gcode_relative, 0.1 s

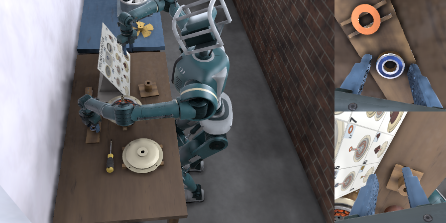R 427 -277 230, 1 1 -100, -66 -75 -1, 36. L 575 126 23, -1 -1 -100, -85 52 1, 54. Base. Camera 158 1118 1371, 1 -64 -76, -100 -6 3

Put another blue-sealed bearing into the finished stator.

T2 G91 G1 X-0.2 Y0.0 Z-0.4 A0.0 B0.0 C0.0 S14.2
